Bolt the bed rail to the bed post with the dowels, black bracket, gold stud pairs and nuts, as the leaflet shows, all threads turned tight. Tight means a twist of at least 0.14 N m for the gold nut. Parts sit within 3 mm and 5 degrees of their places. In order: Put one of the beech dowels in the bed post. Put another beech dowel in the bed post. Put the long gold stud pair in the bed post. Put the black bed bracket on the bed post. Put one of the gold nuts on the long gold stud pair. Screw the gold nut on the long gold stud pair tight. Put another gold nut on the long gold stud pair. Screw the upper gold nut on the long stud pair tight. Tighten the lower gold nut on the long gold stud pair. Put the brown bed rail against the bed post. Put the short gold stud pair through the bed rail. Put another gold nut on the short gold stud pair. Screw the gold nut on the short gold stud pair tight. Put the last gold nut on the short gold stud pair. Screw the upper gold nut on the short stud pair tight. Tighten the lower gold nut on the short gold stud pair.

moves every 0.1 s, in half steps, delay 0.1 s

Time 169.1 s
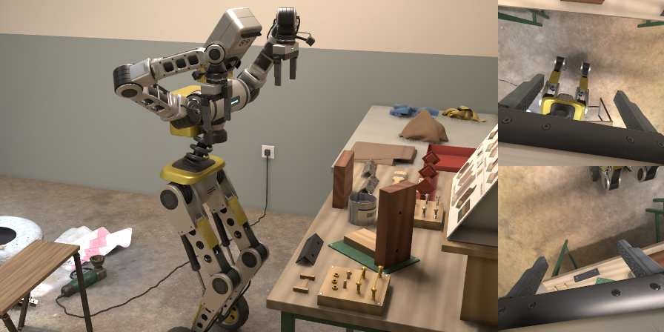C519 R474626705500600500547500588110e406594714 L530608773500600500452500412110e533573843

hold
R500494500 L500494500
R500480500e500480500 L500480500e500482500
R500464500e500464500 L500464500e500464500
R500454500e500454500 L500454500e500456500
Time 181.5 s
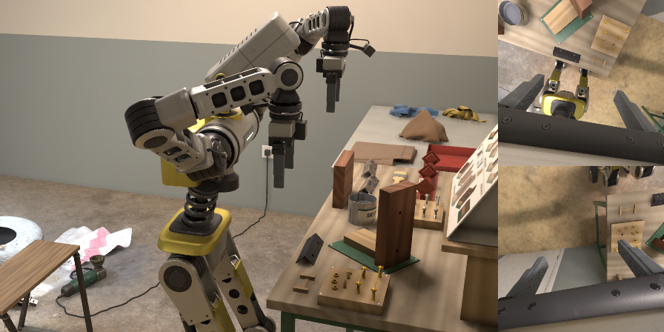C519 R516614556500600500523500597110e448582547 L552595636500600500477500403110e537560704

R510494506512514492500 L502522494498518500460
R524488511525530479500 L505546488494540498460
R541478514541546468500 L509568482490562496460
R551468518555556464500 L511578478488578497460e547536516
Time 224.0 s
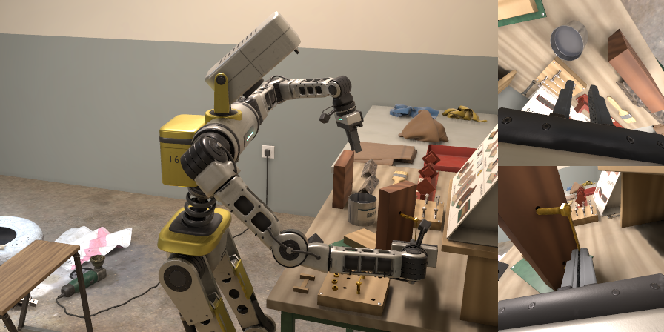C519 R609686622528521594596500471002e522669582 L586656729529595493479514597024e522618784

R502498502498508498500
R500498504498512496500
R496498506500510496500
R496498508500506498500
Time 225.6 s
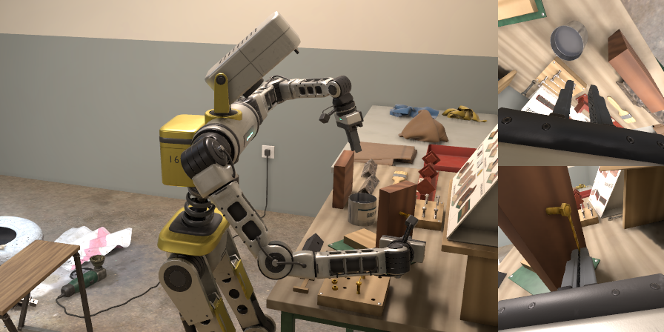C519 R605686629536520591593500464002e514677583 L586656729529595493479514597024e522618784

R492500510
R492500508
R494500506
R496500506
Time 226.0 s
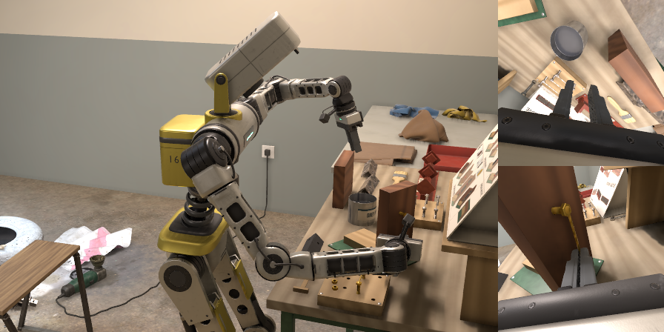C519 R604686631536520591593500464002e512678583 L586656729529595493479514597024e522618784

hold
hold
hold
R500500500502500500510
hold
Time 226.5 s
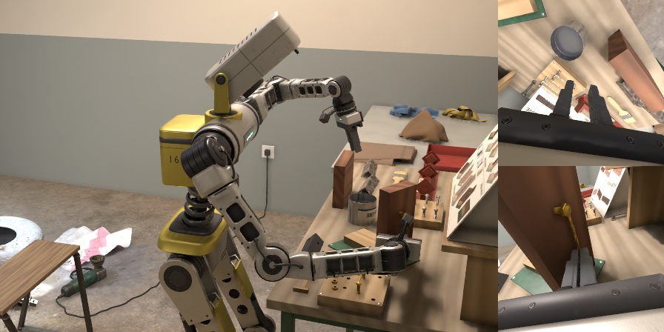C519 R603686631535520591593500464002e512679584 L586656729529595493479514597024e522618784

R500500500500500500500
hold
R500500498
R498500494
R496498488
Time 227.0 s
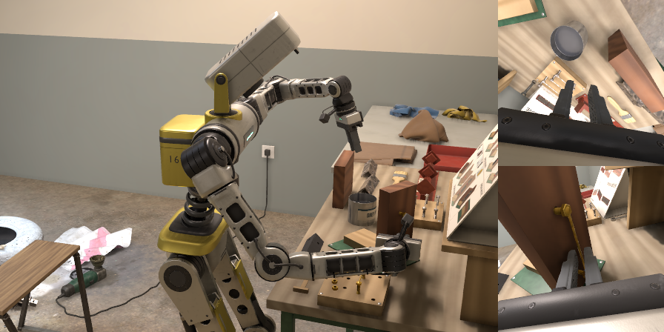C519 R603686631535519591593500464012e512679584 L586656729529595493479514597024e522618784

R493498486
R496498488
hold
R500498498500498500500
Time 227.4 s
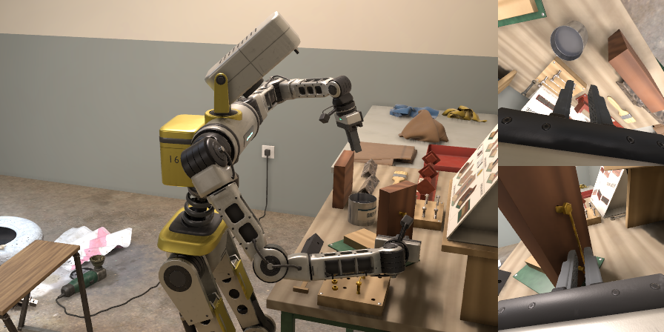C519 R602686629536519591593500464012e511679582 L586656729529595493479514597024e522618784

R500500500500498500488
hold
hold
hold
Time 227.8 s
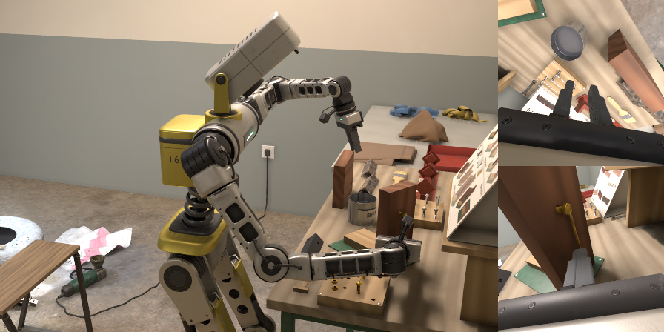C519 R602686629535519592594500465000e511679582 L586656729529595493479514597024e522618784

hold
R504500500
R510500500
R516502499
R520502499
R518502499
